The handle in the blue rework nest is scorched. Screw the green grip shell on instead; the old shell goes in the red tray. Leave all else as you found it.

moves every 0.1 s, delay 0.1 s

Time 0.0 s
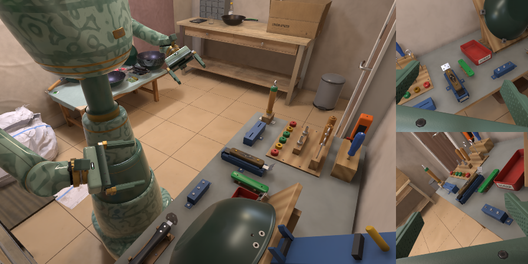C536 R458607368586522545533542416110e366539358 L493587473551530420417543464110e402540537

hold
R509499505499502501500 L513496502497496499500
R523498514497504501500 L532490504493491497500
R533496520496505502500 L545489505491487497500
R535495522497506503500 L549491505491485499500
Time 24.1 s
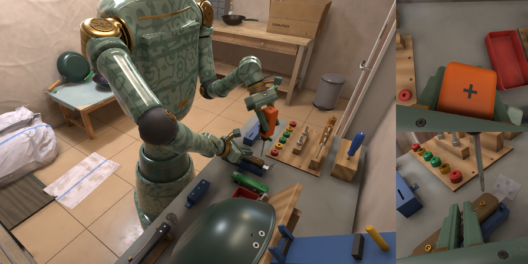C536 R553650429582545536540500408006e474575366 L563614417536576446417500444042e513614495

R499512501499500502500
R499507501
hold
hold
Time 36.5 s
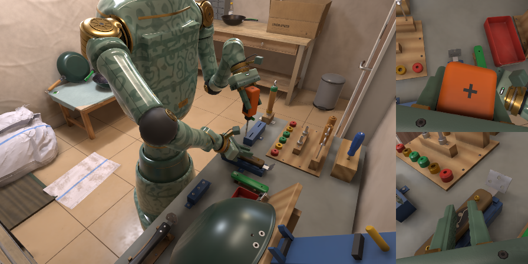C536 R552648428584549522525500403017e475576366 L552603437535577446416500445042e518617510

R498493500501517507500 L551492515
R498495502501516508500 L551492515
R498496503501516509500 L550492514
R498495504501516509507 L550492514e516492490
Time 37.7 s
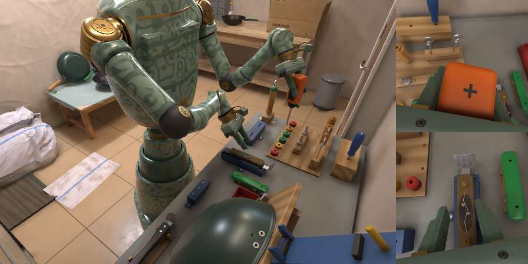C536 R549641431557577473455502411036e483583382 L596597449535577446417500445042e535609503

R498496504501509505500
hold
hold
hold
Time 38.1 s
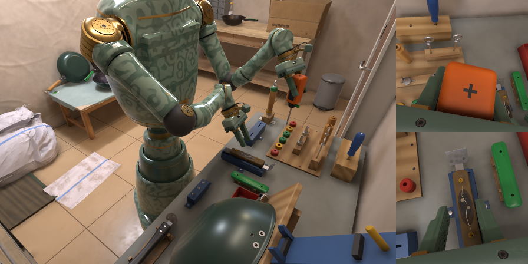C536 R549640433549581468445500417036e485585387 L596597449535577446417500445042e535609503

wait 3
L498499500
hold
R499500500
hold
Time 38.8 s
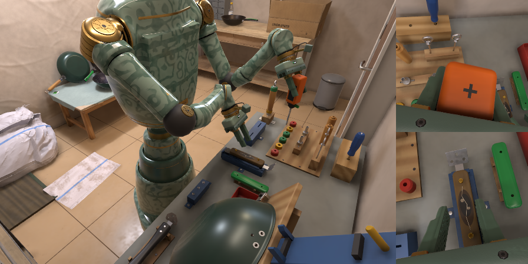C536 R549640432549581468445500416036e485585387 L595597449535577446417500445042e535609503

hold
R492509505501500502494
R485519510503500505488
R482523512504501506500
R483521511504500505500
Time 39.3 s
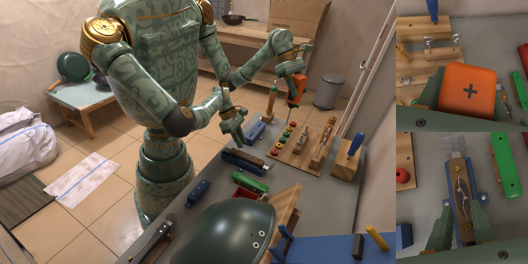C536 R545646435545584470445500417024e484587388 L595597449535577446417500445042e535609503

R489513508502500503500
hold
hold
R500500500
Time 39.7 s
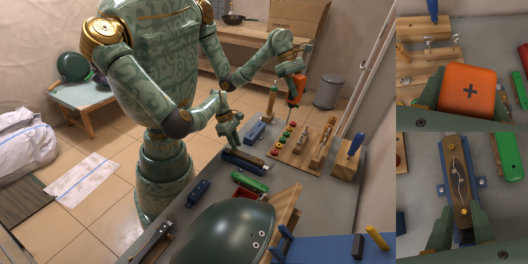C536 R541650438542586472445500417024e483590390 L595597449535577446417500445042e535609503

hold
R500504499
R501507498500500500496
R501507498
R500504500
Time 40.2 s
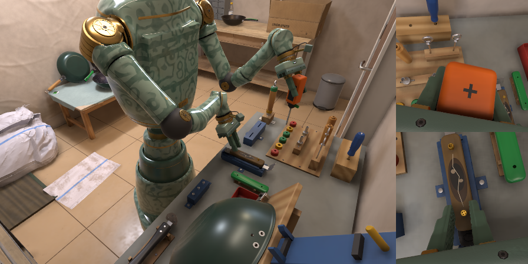C536 R542652437542586472445500417020e483590390 L595597449535577446417500445042e535609503

R499502500
hold
hold
R500499501501500500487
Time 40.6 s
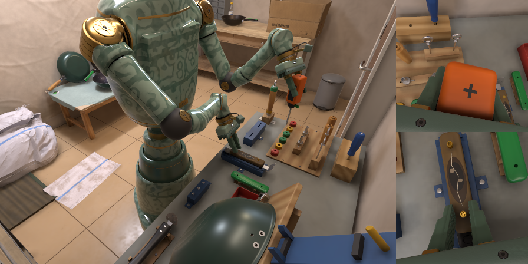C536 R542654437542586472445500417020e483590390 L595597449535577446417500445042e535609503

hold
R500500500500500500500
hold
R499499500500500500497
hold
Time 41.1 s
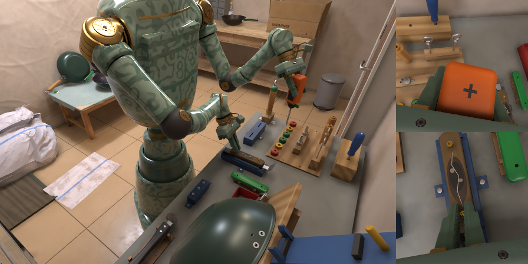C536 R542654437542587472445500417008e483590390 L595597449535577446417500445042e535609503

hold
R500500500
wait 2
R499496500
R499493500
R500494500
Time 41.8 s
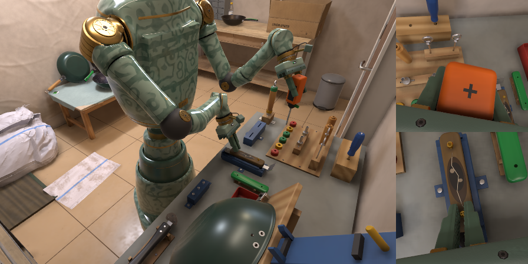C536 R542653437542587473445500417008e483590390 L595597449535577446417500445042e535609503

hold
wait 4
R499500501
hold
R499499501
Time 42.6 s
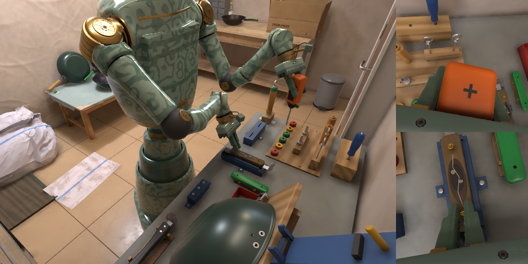C536 R542652437542587473445500417008e483590389 L595597449535577446417500445042e535609503

hold
hold
R499491498
R498484493
R495490481
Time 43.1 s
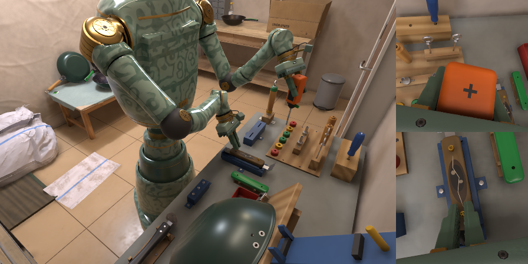C536 R542649437542587473445500417008e483590389 L595597449535577446417500445042e535609503

R492503470
R490510464
R490511462e483492472
R490510462
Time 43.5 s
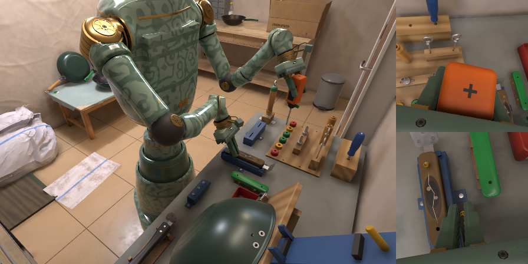C536 R539651424542587473445500417008e478588380 L595597449535577446417500445042e535609503

R491510465
R494506478
hold
hold
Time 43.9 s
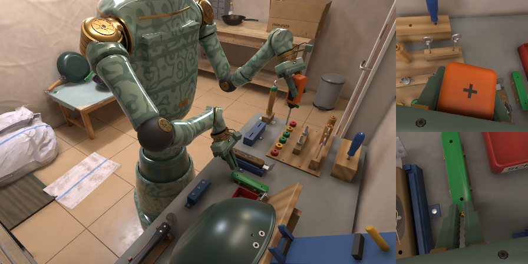C536 R536654412542586473445500416008e471585370 L595597449535577446417500445042e535609503

hold
R508501496
R516503491
R514505492
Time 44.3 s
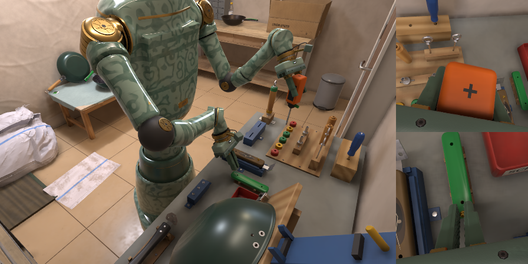C536 R538655411542586472445500417008e472584371 L595597449535577446417500445042e535609503

R506506496
R501505499
R499505500
R499504501
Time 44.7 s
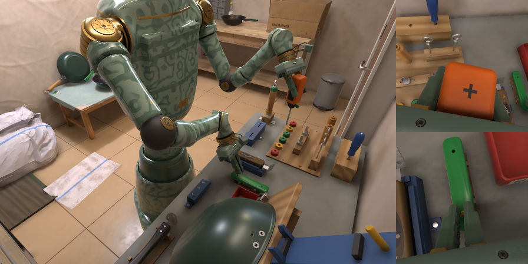C536 R541657409542587472445500417008e473584372 L595597449535577446417500445042e535609503

R500504501
R500504500
R499505500
hold
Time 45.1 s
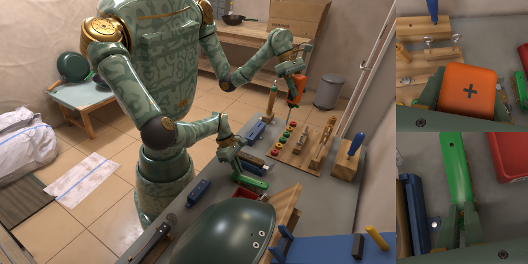C536 R541659410542587472445500416008e473585372 L595597449535577446417500445042e535609503

hold
hold
R500500499500500500513
hold
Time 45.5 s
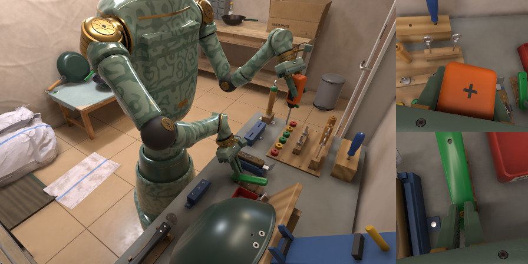C536 R541659410542587473445500416013e473585372 L595597449535577446417500445042e535609503

R500500499
hold
R500497500
R500486501
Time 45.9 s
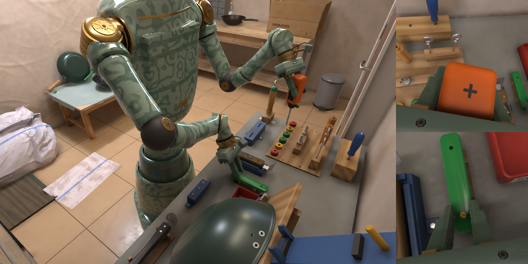C536 R541660409542587473445500416021e473585372 L595597449535577446417500445042e535609503

R501475502
R506473505
R514479509500501500505
R527488518
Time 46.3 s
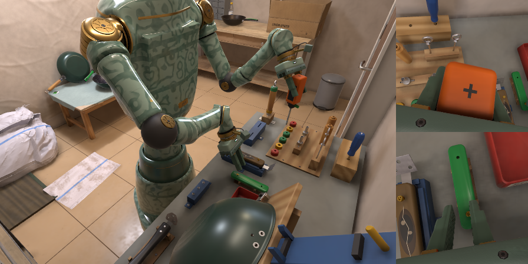C536 R543650410542587473445500416021e474582371 L595597449535577446417500445042e535609503

R537497525500500500500
R542500528
R540500527
R525499517
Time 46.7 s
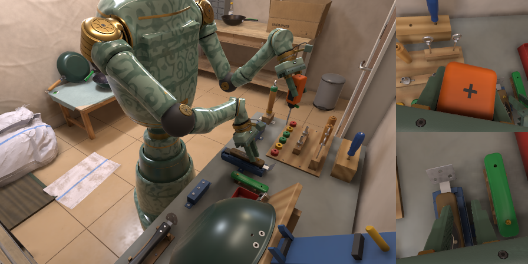C536 R558649421541587472445500417026e485582382 L595597449535577446417500445042e535609503

R508499507
hold
R499500500
R500502500
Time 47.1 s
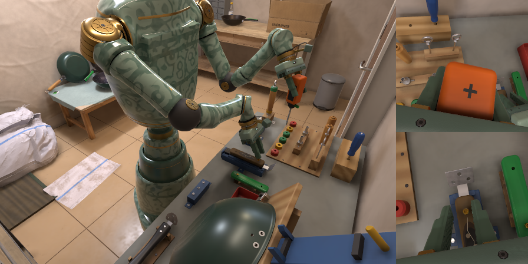C536 R562649424541587472445500417026e489582389 L595597449535577446417500445042e535609503

R500507499
R500513498500500499494
R500511498
R500506499500500500500
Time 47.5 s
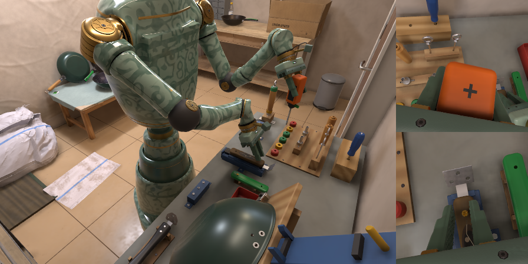C536 R562653423542587473445500417020e489583390 L595597449535577446417500445042e535609503

hold
hold
R499499501
R499499500500500500487
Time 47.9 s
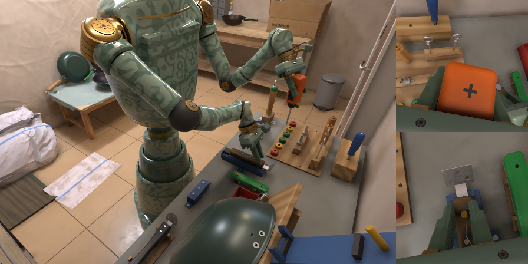C536 R563654423541587472445500417020e489583390 L595597449535577446417500445042e535609503

hold
hold
hold
R500499501500500500497
hold
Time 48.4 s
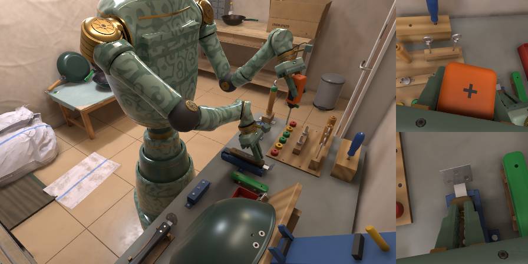C536 R562654423541587472445500417008e488583390 L595597449535577446417500445042e535609503

hold
hold
R500496500
R500493500
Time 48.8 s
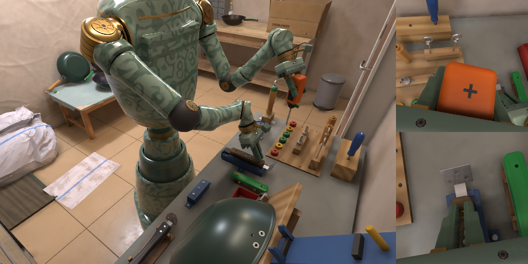C536 R563654423541587472445500417008e489583390 L595597449535577446417500445042e535609503

hold
R499498500
hold
hold
R499491498
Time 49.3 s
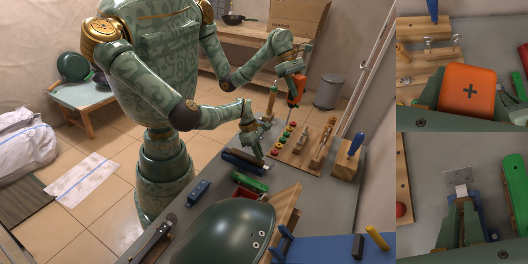C536 R563652423541587472445500417008e489583390 L595597449535577446417500445042e535609503

R497484494
R494491482
R491503471e489495477
R490509465
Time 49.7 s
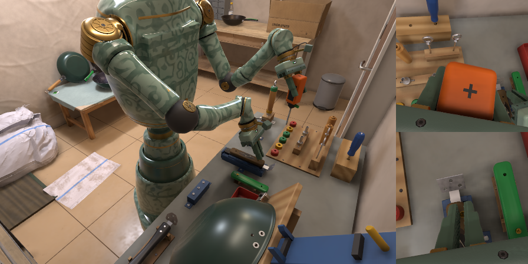C536 R561649418541587472445500417008e487581385 L595597449535577446417500445042e535609503

R489510464
R489511464
R489510466
R493506478
